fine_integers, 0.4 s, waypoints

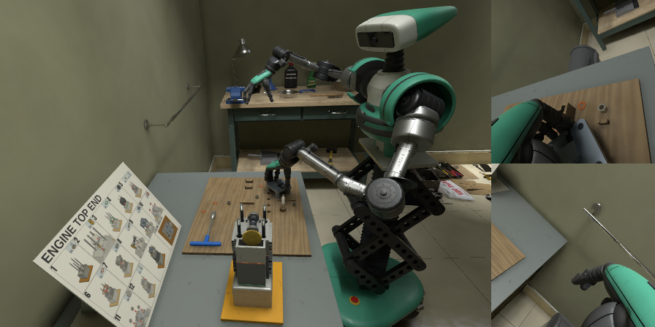R 508 -245 321, 0 1 -100, 98 17 1, 96, tips 15 -13 123, 23 104 125, 6 106 125, -10 40 66, -22 39 59. L 425 56 51, -1 0 -100, -51 86 1, 71, tips 16 -7 125, 20 -94 127, 4 -91 125, -12 -91 122, -28 -93 108. Base. Camera 504 1062 646, 5 -89 -44, -100 -4 -4
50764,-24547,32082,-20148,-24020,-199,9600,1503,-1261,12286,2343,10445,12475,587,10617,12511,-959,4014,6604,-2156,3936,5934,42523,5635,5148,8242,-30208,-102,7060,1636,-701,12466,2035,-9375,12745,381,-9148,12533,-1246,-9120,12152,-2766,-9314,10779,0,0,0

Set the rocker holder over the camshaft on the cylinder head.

50751,-24539,32094,-20148,-24019,-195,9600,1511,-1219,12309,2347,10582,12459,591,10619,12507,-964,4023,6604,-2081,3920,5865,42540,5627,8003,8246,-30226,-115,5556,1801,-4986,11446,1986,-7652,12810,466,-7513,12310,-1249,-8358,12151,-2761,-9198,10837,2,6,1
